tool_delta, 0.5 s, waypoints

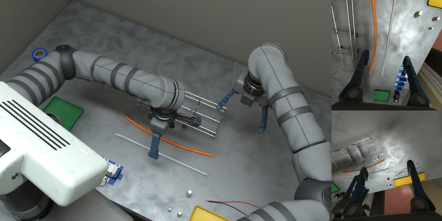R 283 848 537, 0 100 0, 84 0 -55, 124. L 51 963 512, 1 100 0, -42 0 -91, 108. Camera 1877, 6 84 54, 100 -7 0

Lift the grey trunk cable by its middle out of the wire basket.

L501500467499500500515
